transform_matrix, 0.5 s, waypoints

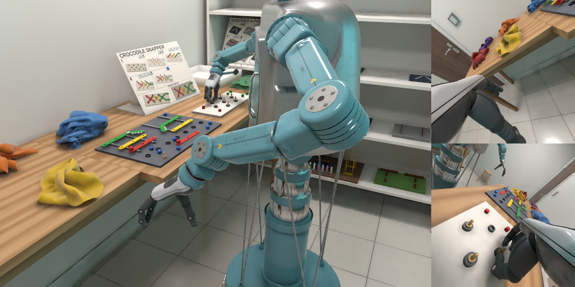R 322 -571 18, 5 9 -99, 43 90 10, 10, tips 18 28 106, 18 63 108, 7 44 73. L 348 400 28, 0 0 -100, -100 0 0, 96, tips 15 12 123, 21 -106 124, 4 -106 125. Base. Camera 185 1133 569, 6 -91 -41, -100 -7 0
right matrix: -0.900 0.432 0.047 0.322 0.435 0.896 0.089 -0.571 -0.003 0.100 -0.995 0.018; gripper: 0.010; thumb: 0.018 0.028 0.106; index: 0.018 0.063 0.108; middle: 0.007 0.044 0.073
left matrix: 0.000 -1.000 0.000 0.348 -1.000 0.000 0.000 0.400 0.000 0.000 -1.000 0.028; gripper: 0.096; thumb: 0.015 0.012 0.123; index: 0.021 -0.106 0.124; middle: 0.004 -0.106 0.125
base: 0.000 0.000 0.000

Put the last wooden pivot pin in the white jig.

right matrix: -0.909 0.415 0.045 0.338 0.417 0.904 0.093 -0.533 -0.002 0.104 -0.995 0.059; gripper: 0.008; thumb: 0.018 0.030 0.106; index: 0.018 0.064 0.108; middle: 0.006 0.044 0.074
